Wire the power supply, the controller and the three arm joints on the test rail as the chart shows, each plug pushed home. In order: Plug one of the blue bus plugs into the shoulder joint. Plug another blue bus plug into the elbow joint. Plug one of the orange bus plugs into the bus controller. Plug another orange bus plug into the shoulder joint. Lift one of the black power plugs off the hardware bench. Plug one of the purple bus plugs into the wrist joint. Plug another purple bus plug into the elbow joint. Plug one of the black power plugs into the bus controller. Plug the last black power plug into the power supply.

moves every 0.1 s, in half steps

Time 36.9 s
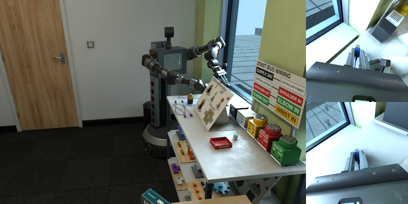C523 R650700709577552465459500409016e535649742 L652660728547567443423500437016e650587813

L492478508500510500500e509478520
L491474510500512500500
L488468512500514500500
L487464514498514501500
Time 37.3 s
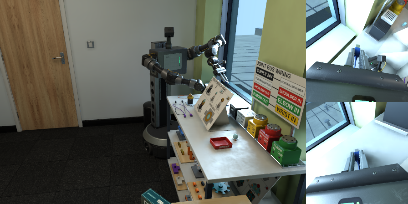C523 R650700709577552465459500409016e536649742 L650655730542567439418500443016e652583818

L485464515500514500500
L486464517500514500500
L483464516500514500500
R498504501 L484462518497514499500
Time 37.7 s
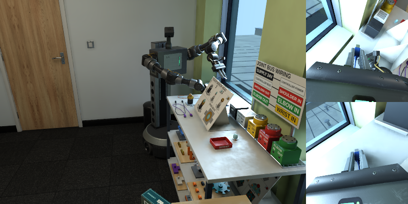C523 R650700709577552465459500409016e536649742 L647647733536567435413500451016e655578824

R498486501 L484462518497514499500
R498460501 L484462518497514499500
R500428500 L482462519500514500500
R500412500 L481460521500512500500e506476534
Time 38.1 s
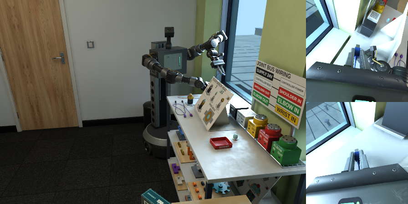C523 R650693710577553465459500409016e535644740 L643639737530565431408500460016e658575831

R500406500 L481460521497512499500e504476535
R497406499 L483462522497512499500
R500406500 L485462522497514499500
R501406502 L485462522497514499500
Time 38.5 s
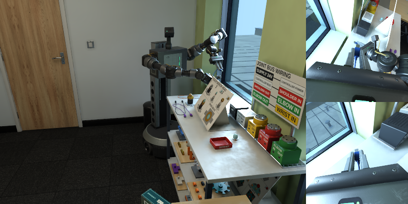C523 R650674709577553465459500409016e533633738 L640631741524564427405500469016e659571838

R501406502 L488462523497512499500
R500406500 L489462524497512499500
R500406500 L490464524496512500500
R498404501 L495464524496514500500
